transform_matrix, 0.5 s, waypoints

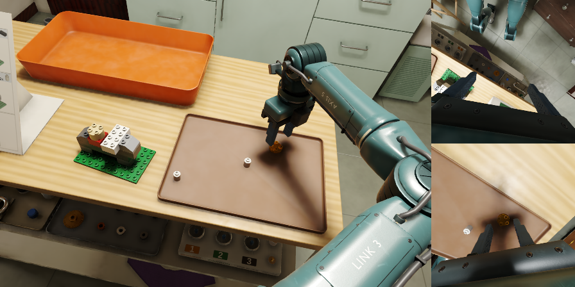R 482 -476 52, 0 0 -100, 39 -92 0, 45. L 332 119 217, 0 0 -100, 0 100 0, 110. Base. Camera 57 -202 589, 61 -17 -78, -19 -98 7
right matrix: 0.922 0.387 -0.004 0.482 0.387 -0.922 -0.002 -0.476 -0.005 0.000 -1.000 0.052; gripper: 0.045
left matrix: -1.000 -0.001 0.000 0.332 -0.001 1.000 0.000 0.119 0.000 0.000 -1.000 0.217; gripper: 0.110
base: 0.000 0.000 0.000

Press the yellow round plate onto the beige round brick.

right matrix: 0.922 0.387 -0.004 0.482 0.387 -0.922 -0.002 -0.477 -0.005 0.000 -1.000 0.019
